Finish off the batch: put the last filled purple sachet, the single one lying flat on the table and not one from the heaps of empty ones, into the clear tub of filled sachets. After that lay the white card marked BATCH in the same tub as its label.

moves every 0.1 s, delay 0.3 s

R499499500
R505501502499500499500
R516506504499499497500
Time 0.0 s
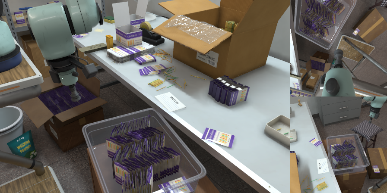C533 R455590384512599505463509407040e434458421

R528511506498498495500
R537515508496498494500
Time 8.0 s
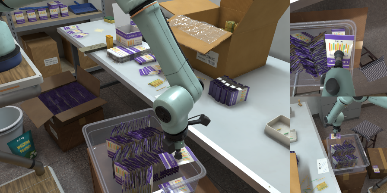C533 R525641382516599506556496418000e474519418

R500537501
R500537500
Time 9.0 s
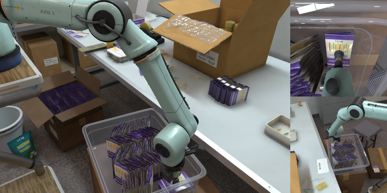C533 R525672383516598507562495421000e476547414

hold
hold
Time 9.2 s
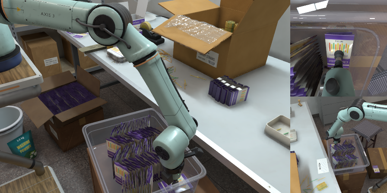C533 R525675383516598507562496421000e476550414

R499499500500500500530
R499496500
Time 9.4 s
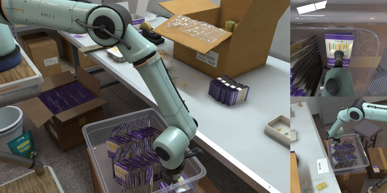C533 R525675383516598507562496421000e476551414

R499487500
R499475500
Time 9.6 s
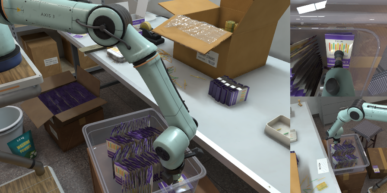C533 R525675383516599507562496421000e476551414

R500461500
R499452500
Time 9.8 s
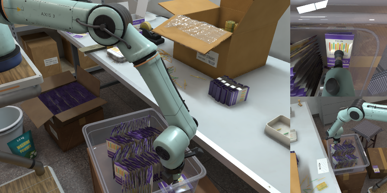C533 R525674383515599507562496421040e476550415

R499448500
R499448502
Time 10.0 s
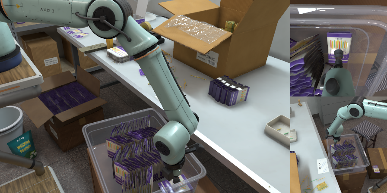C533 R525668383516599507562496421040e476545415

R499449509500500499500
R499452517499500497500
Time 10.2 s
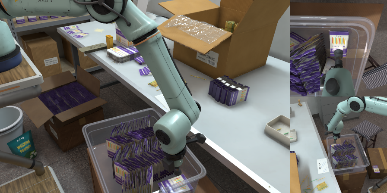C533 R525657383516598507562495421040e476535416

R499462529498501494500
R498472540498501492500
